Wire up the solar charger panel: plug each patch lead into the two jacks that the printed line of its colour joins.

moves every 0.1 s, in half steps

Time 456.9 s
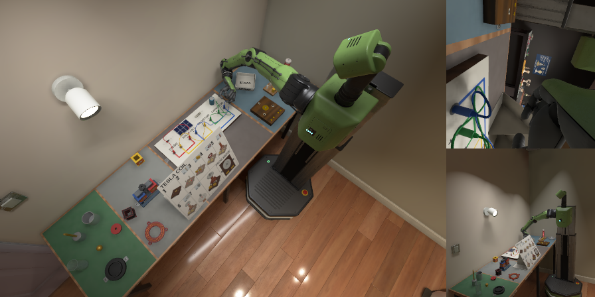C564 R504776466446538425579494440014t517526606i518567608m506543575r490540566e543707478

R507470496487484532500
R507470493487484532500
R509472492487484532500
R511476491489484532500
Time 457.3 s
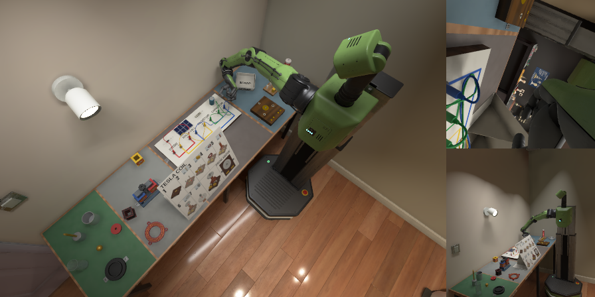C564 R506770464449519416586507449014t517526606i518567608m506543575r490540566e543706478

R511480491491484534500
R513482490491484534500
R513484490491486534500
R513484490491486534500
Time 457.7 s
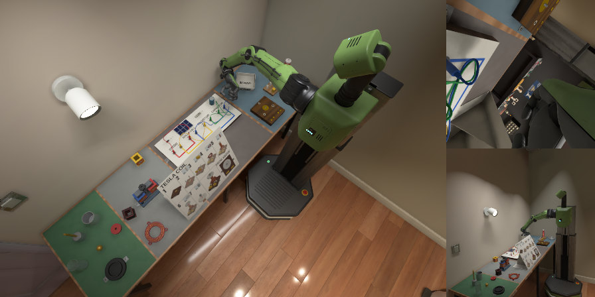C564 R508765462456502410587526457014t517526606i518567608m506543575r490540566e543704479

R511486488491488534500
R510488489491490534500
R509490492490492537500
R507490493490492537500
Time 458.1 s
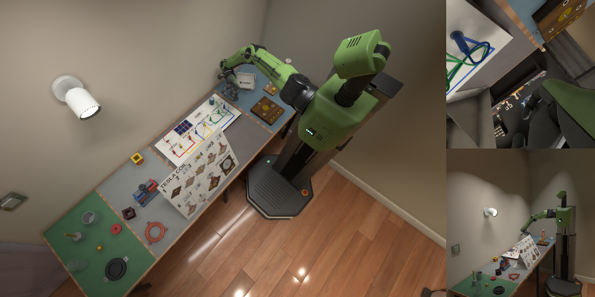C564 R511762460464485408581544461014t517526606i518567608m506543575r490540566e543703480

R507490493489494535500
R507490493489494535500
R507492493490496537500
R507492493490496537500
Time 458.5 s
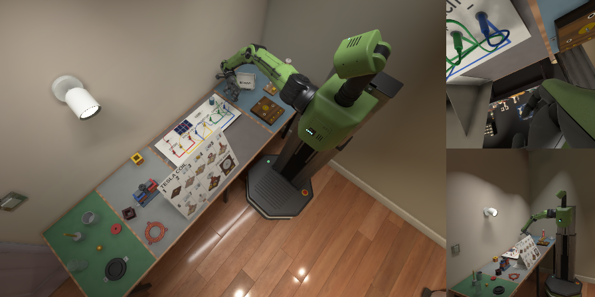C564 R512759459474470408569561461014t517526606i518567608m506543575r490540566e543703480

R507492493489496535500
R509490495489496535500
R509490495490496537500
R509490495490496537500
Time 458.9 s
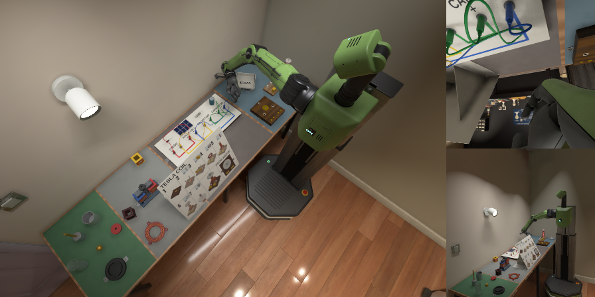C564 R515757458487457411552573457014t517526606i518567608m506543575r490540566e544703480

R507490493489494535500
R506490491489494535500
R506490491490494537500
R506492491490496537500
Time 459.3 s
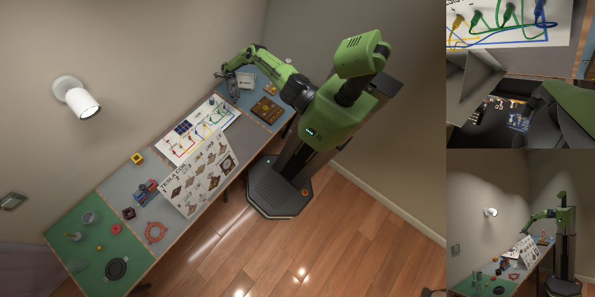C564 R517755456502449414534581453014t517526606i518567608m506543575r490540566e543703480

R507490493489496535500
R507490493489496535500
R507490493489494535500
R507492493489496535500
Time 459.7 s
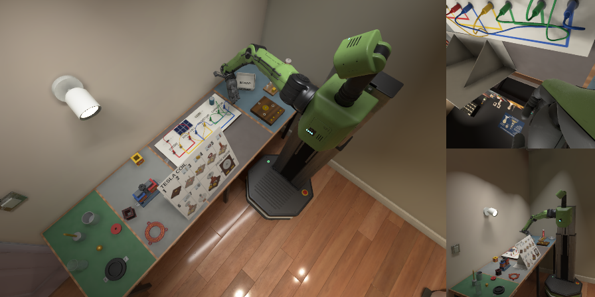C564 R518753455517445418517583447014t517526606i518567608m506543575r490540566e543702480

R507494493489496532500
R506494494491498527500
R505496497494498520500
R503496498496498512500
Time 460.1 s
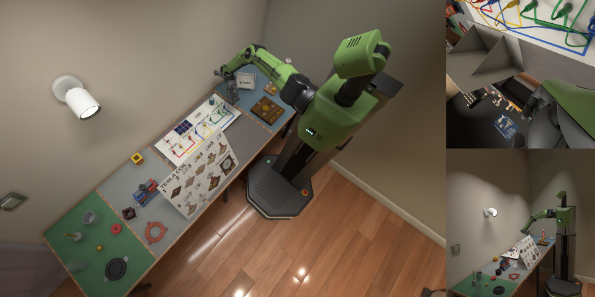C564 R520752454532445423499581441014t517526606i518567608m506543575r490540566e542702480

R502498499499498506500
R502500499499500503500
hold
hold
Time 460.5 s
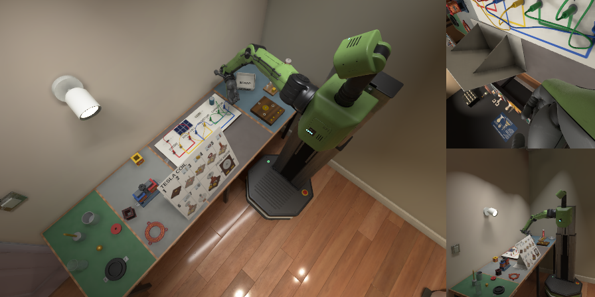C564 R521752454534445424497580441014t517526606i518567608m506543575r490540566e542702480

hold
hold
hold
hold
